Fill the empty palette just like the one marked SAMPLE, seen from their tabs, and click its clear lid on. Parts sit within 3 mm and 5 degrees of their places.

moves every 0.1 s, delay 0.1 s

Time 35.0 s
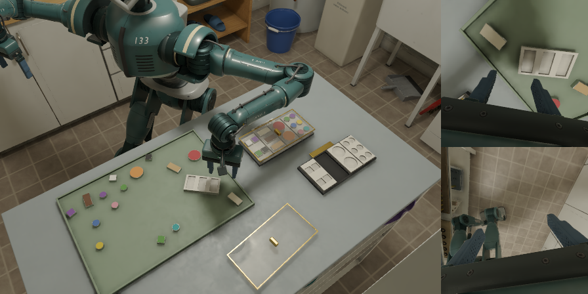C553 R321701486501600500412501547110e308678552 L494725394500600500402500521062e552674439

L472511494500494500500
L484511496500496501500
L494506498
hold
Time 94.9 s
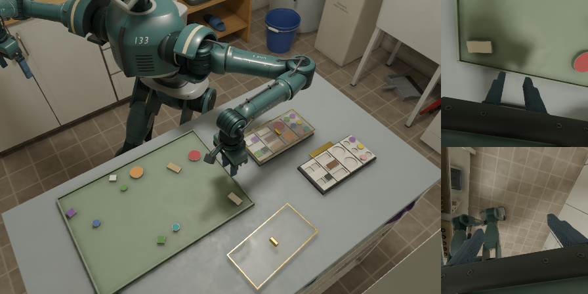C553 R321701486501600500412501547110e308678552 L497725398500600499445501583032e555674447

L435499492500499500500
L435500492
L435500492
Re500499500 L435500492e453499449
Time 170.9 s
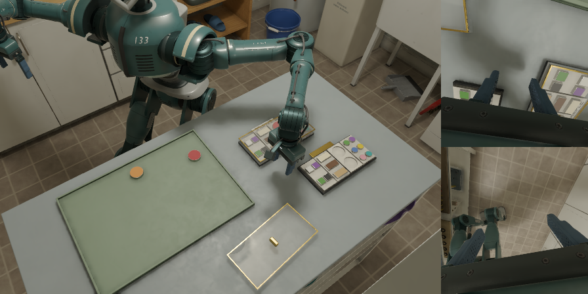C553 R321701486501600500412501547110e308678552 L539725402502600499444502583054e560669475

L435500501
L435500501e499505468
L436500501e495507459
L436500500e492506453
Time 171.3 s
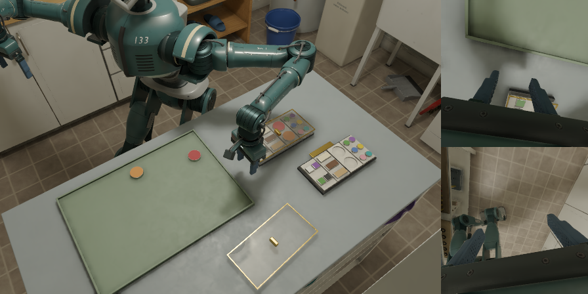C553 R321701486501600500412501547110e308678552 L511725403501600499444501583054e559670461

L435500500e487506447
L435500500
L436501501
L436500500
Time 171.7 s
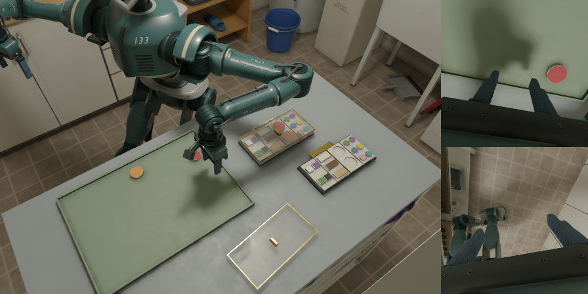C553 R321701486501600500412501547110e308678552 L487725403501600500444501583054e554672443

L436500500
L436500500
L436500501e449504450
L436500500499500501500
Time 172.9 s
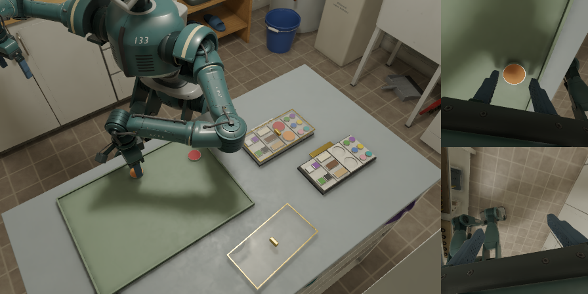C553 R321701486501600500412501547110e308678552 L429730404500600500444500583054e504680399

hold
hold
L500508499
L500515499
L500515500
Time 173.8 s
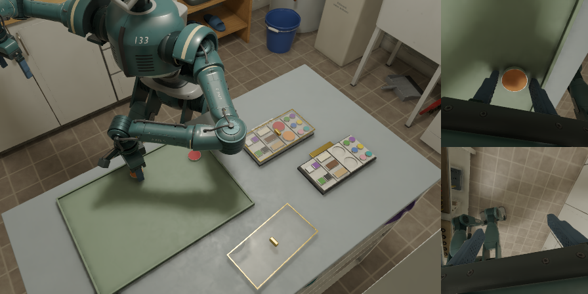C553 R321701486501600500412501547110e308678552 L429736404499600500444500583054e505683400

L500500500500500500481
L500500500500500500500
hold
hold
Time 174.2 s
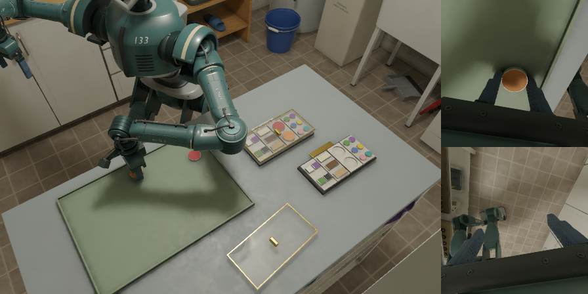C553 R321701486501600500412501547110e308678552 L429736404499600500443500582043e505683400

hold
hold
L500493500500500500490
L501486500
L508479500
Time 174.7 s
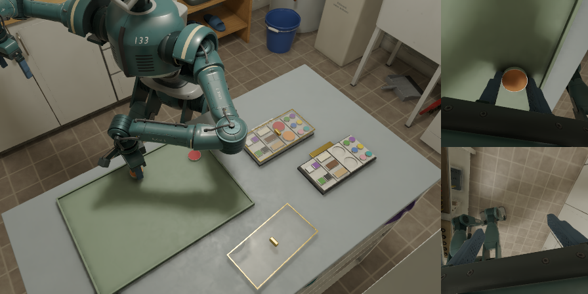C553 R321701486501600500412501547110e308678552 L429734404499600500444500583042e505682400

L519476501
L533480502
L545488502e543489519
L556495503
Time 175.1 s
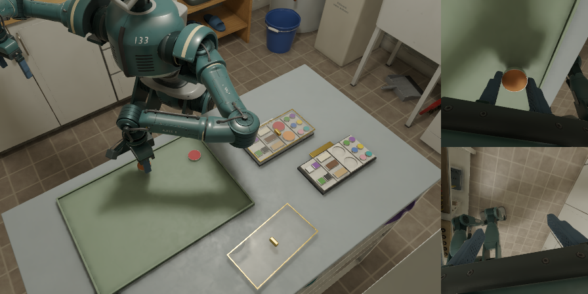C553 R321701486501600500412501547110e308678552 L442726404499600499444500583042e518678405

L564498504
L569500504
L569500504
L568501504501501499500
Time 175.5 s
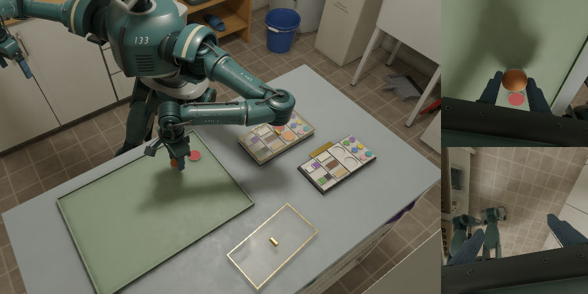C553 R321701486501600500412501547110e308678552 L470725406498600499444500583042e544675426

L568500504
L568500503
L568500503e524493570
L568500504e515497565
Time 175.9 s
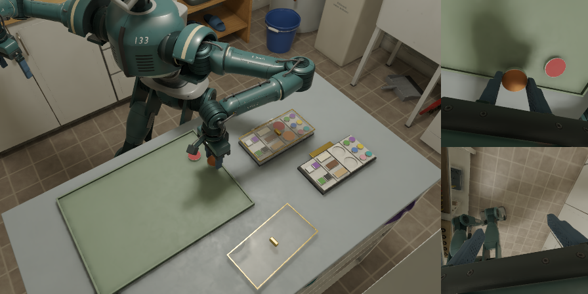C553 R321701486501600500412501547110e308678552 L499725407499600499444500583042e558670456

L568500503
L569500503
L569500503
L568500503e498498532
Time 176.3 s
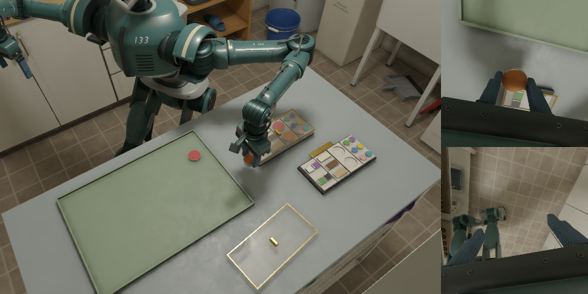C553 R321701486501600500412501547110e308678552 L529725408500600499444500583042e560668478

L568500503e498503525
L569500503
L569501502
L569500502
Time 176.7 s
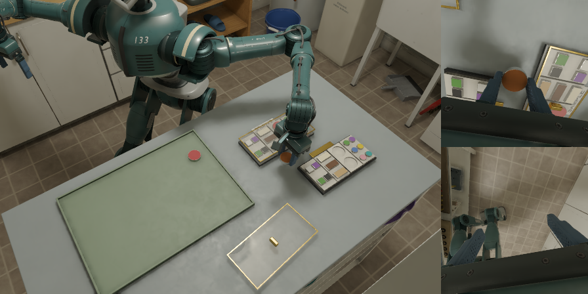C553 R321701486501600500412501547110e308678552 L558725410500600500444500583042e559668486

L569500502e501503495
L569500502
L567501501
L561502501
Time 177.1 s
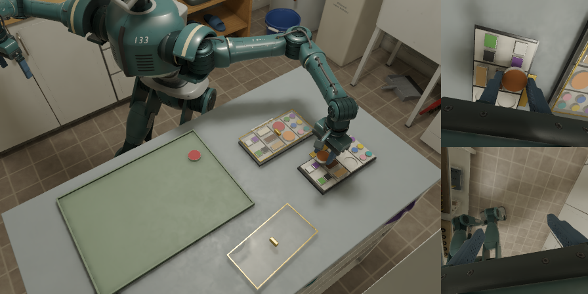C553 R321701486501600500412501547110e308678552 L587725411500600500444500583042e559669482

L552505500
L538510500
L525514499
L512510498
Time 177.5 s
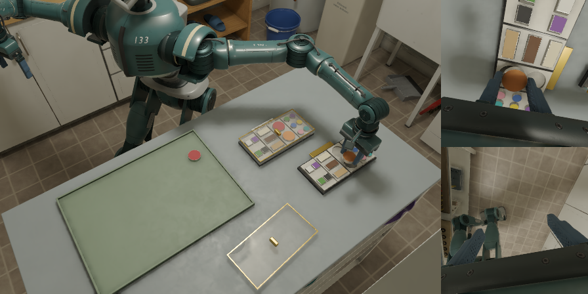C553 R321701486501600500412501547110e308678552 L605729412500600500444500583042e560671474

hold
hold
hold
hold
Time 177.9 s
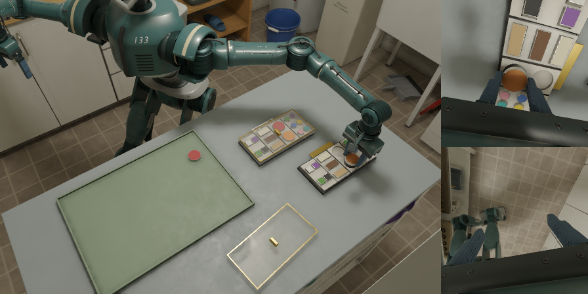C553 R321701486501600500412501547110e308678552 L606730412501600500444501583042e560671473

L500504499
L500507499
L500508499
L500506500
L500505500
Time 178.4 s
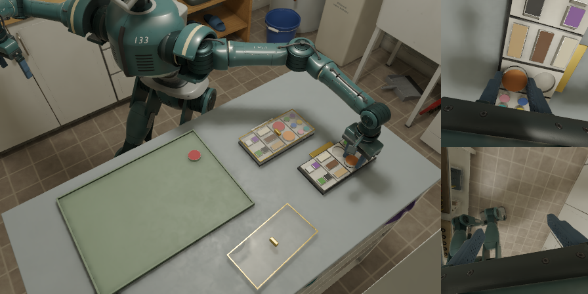C553 R321701486501600500412501547110e308678552 L606733412501600500444501583042e560672472

L500505500
hold
hold
hold
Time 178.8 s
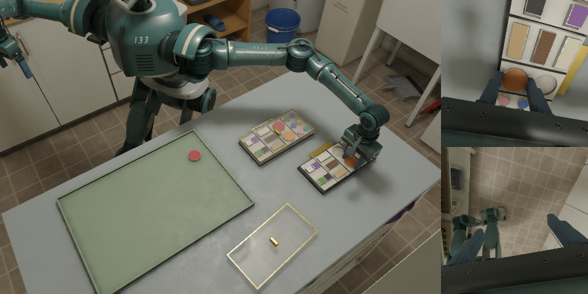C553 R321701486501600500412501547110e308678552 L606734412501600500444501583042e560672472

L500502500500501500514
L500502500500501500505
hold
hold
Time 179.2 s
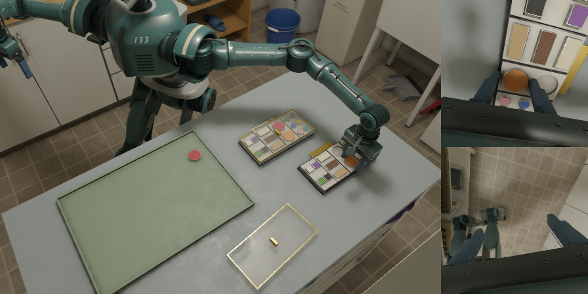C553 R321701486501600500412501547110e308678552 L606734412501600499445501584047e560672472

hold
hold
L500497500
L500490500
L496482501500499500500
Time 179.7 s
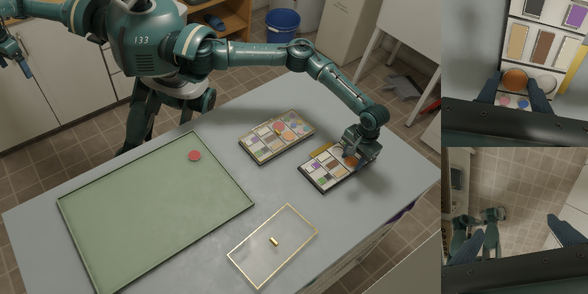C553 R321701486501600500412501547110e308678552 L606732412501600500445501584047e560672472

L488478502500497499500
L476481502501495499507
L463491503502493498500
L450498504502491498500
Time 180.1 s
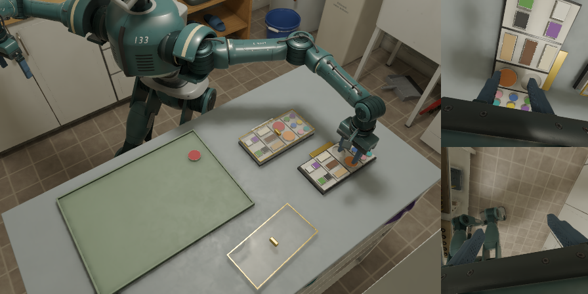C553 R321701486501600500412501547110e308678552 L596725412503600501440501580055e560668479

L440500505503490498500e497496523
L435500505503489497500e497497517
Re500500500 L433500504504488497500e498496510
L432500505504487498500e500497501
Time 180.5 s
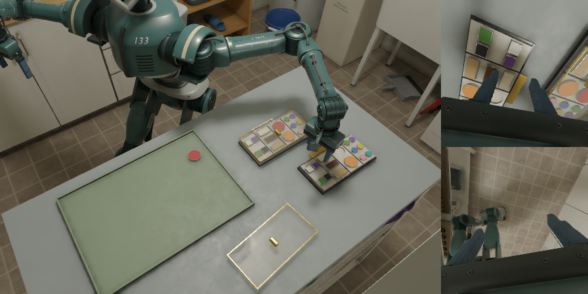C553 R321701486501600500412501547110e308679552 L569725414507600505428502569054e559666487

Re501498502 L432500505504488498500
L432501505504488498500
L432500505504488499500
L432500505504488499500
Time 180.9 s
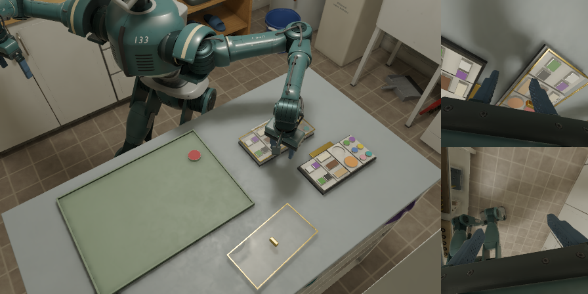C553 R321701486501600500412501547110e308678552 L544725416509599511418501557054e559665484

L432500505504488499500e502503463
L432500505504488499500e499508453
L432500505505488499500e496509445
L432500505505488499500e491512438
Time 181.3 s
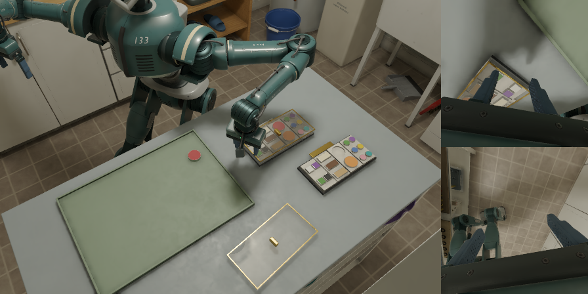C553 R321701486501600500412501547110e308679552 L512725419509598519408500540054e559667463

L431500505504487499500
L435501504504488499500
L442504504504490500500
L454509503503492500500
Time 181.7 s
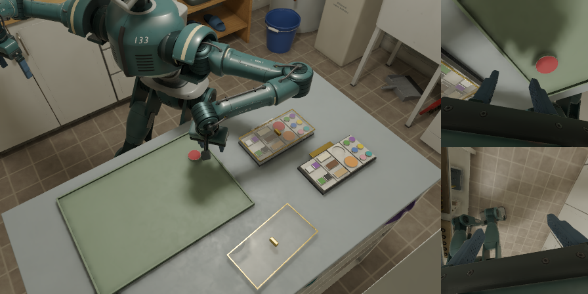C553 R321701486501600500412501547110e308678552 L488725421507596525403500526054e554671443

L468513502502494500500
L481512501
L491506500500499501500
L498502500500499501500
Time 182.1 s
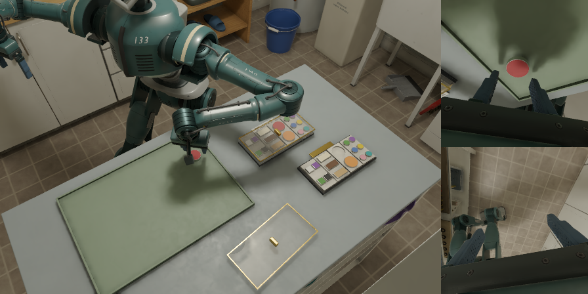C553 R321701486501600500412501547110e308678552 L476730422506596528402500519054e545675428

hold
L500500500
hold
hold
L500508500
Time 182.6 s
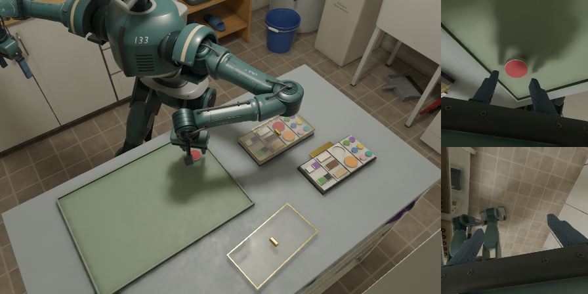C553 R321701486501600500412501547110e308678552 L476730422505596528402500518054e545676428

L500515500
L500515500
L500510500
L500506500
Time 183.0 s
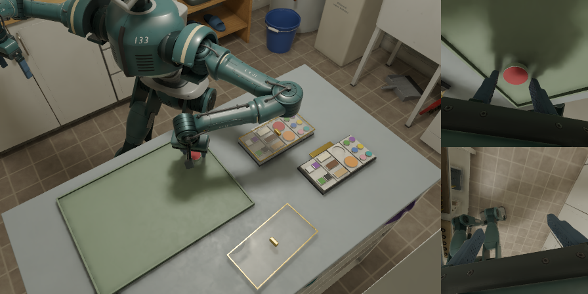C553 R321701486501600500412501547110e308678552 L476735422505596528402500518054e545676428

hold
hold
L500500500500500500480
hold
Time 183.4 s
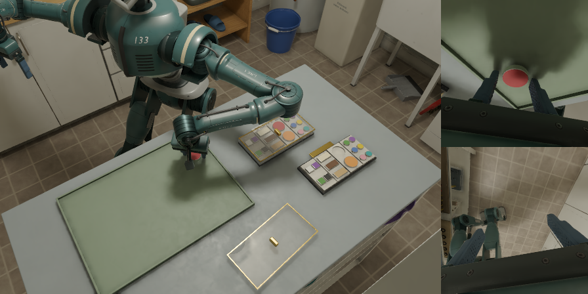C553 R321701486501600500412501547110e308678552 L476736422505596528402500518049e545676428

hold
hold
hold
hold
L500493500
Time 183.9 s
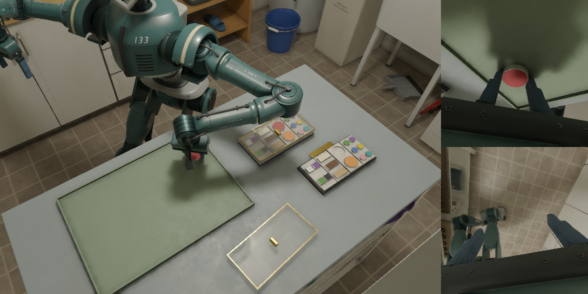C553 R321701486501600500412501547110e308678552 L476736422505596528402500518043e545676428

L501485500
L508479500
L517477500
L530481501
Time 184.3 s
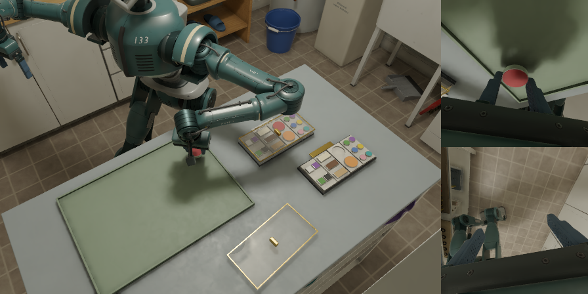C553 R321701486501600500412501547110e308678552 L479728422505596528402499518043e548674432

L541487502
L552489502e523487553
L560488501e520489559
L562486502e514490558
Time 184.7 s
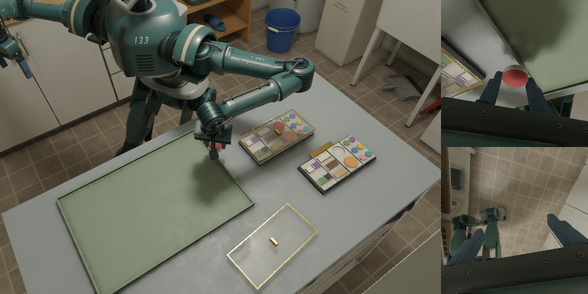C553 R321701486501600500412501547110e308678552 L497723422505596528402499518043e555670447

L563485502501501500500e508483554
L563487502e501468549
L564489502e495464540
L564492501
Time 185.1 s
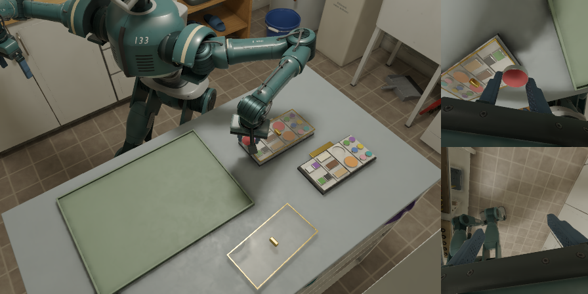C553 R321701486501600500412501547110e308679552 L527717423505596529402499519043e558658475

L564497500
L564503501
L564506501
L564510501
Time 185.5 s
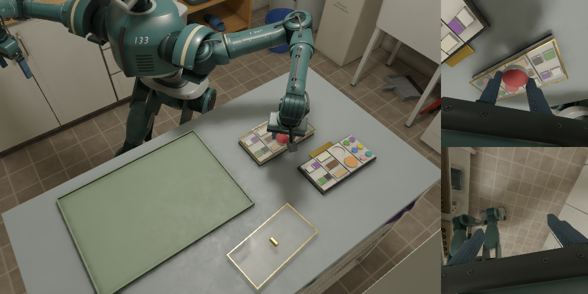C553 R321701486501600500412501547110e308679552 L551717424505596529402499519043e557655482

L564514500
L564518500e503509493
L563519500
L557515500
